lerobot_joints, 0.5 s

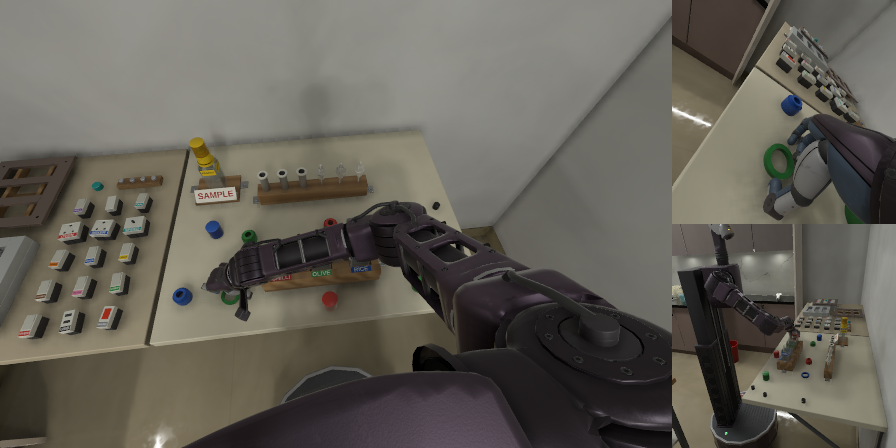R joints 50 11 -95 85 33 -42 30, 405 136 5, 0 0 -100, 49 87 0, 32, tips 13 9 91, 13 70 92, 5 37 62, -8 34 56, -18 33 50. Torso joints 773. Base. Head -19 58. Camera 117 -23 661, 51 -17 -84, -32 -95 0
{"j1.pos": 50.2, "j2.pos": 11.4, "j3.pos": -95.3, "j4.pos": 85.2, "j5.pos": 32.9, "j6.pos": -41.9, "j7.pos": 30.0, "grip.pos": 39, "thumb_x.pos": 12.7, "thumb_y.pos": 8.8, "thumb_z.pos": 90.9, "index_x.pos": 12.9, "index_y.pos": 69.7, "index_z.pos": 91.6, "middle_x.pos": 5.2, "middle_y.pos": 36.5, "middle_z.pos": 62.2, "ring_x.pos": -8.1, "ring_y.pos": 34.1, "ring_z.pos": 55.7, "little_x.pos": -18.2, "little_y.pos": 32.7, "little_z.pos": 50.3, "t1.pos": 773.4, "forward.pos": 0.0, "left.pos": 0.0, "turn_left.pos": 0.0, "pan.pos": -18.6, "tilt.pos": 57.5}

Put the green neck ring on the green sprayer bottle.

{"j1.pos": 49.6, "j2.pos": 11.2, "j3.pos": -95.4, "j4.pos": 83.9, "j5.pos": 32.6, "j6.pos": -40.8, "j7.pos": 29.7, "grip.pos": 32, "thumb_x.pos": 13.1, "thumb_y.pos": 13.5, "thumb_z.pos": 90.9, "index_x.pos": 12.9, "index_y.pos": 64.8, "index_z.pos": 91.5, "middle_x.pos": 5.2, "middle_y.pos": 36.5, "middle_z.pos": 62.0, "ring_x.pos": -8.1, "ring_y.pos": 34.1, "ring_z.pos": 55.8, "little_x.pos": -18.1, "little_y.pos": 32.7, "little_z.pos": 49.7, "t1.pos": 773.4, "forward.pos": 0.0, "left.pos": 0.0, "turn_left.pos": 0.0, "pan.pos": -18.5, "tilt.pos": 57.6}
